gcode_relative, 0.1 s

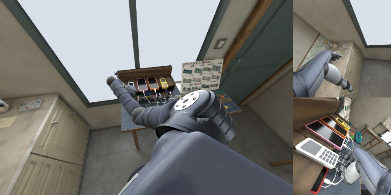R 524 -426 136, 2 -8 -100, -69 -72 4, 0, tips 17 38 105, 19 55 108, 7 45 62, -10 42 56, -22 42 51. L 608 60 520, 0 0 -100, -100 0 0, 96, tips 15 12 123, 21 -106 124, 4 -106 125, -13 -107 122, -28 -104 102. Base. Head -53 50. Camera 97 -61 757, 39 -51 -76, -79 -61 0

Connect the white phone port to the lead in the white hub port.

T1 G91 G1 X1.2 Y-0.8 Z-0.2
